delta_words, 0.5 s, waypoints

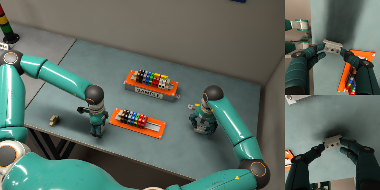R 270 1002 596, 0 100 0, 87 0 -49, 35, tips 0 -26 145, 12 26 146, -12 26 147. L -164 1002 589, -1 100 0, 25 0 97, 34, tips 0 26 146, 12 -26 147, -12 -25 147. Base. Camera 1051, 1 79 61, 100 -2 0

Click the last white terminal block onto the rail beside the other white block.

R down 3 close 25t500522491i500482495m500483495 L down 4 close 34t500477490i500519493m500517494 B500500500
